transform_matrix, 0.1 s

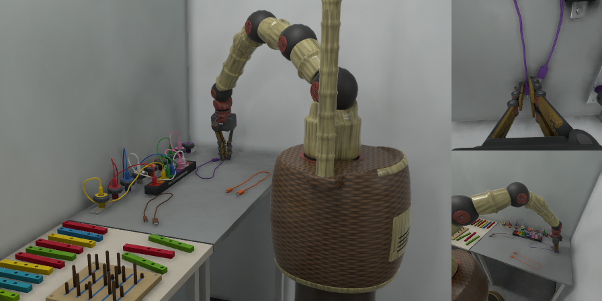R 670 -451 23, 4 -18 -98, 98 18 1, 11. Base. Camera -595 1581 734, 51 -82 -28, -85 -53 0
matrix: -0.175 0.984 0.043 0.670 0.966 0.181 -0.184 -0.451 -0.188 0.010 -0.982 0.023; gripper: 0.011
base: 0.000 0.000 0.000

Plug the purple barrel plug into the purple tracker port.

matrix: -0.177 0.983 0.039 0.668 0.967 0.181 -0.181 -0.450 -0.185 0.005 -0.983 0.025; gripper: 0.000
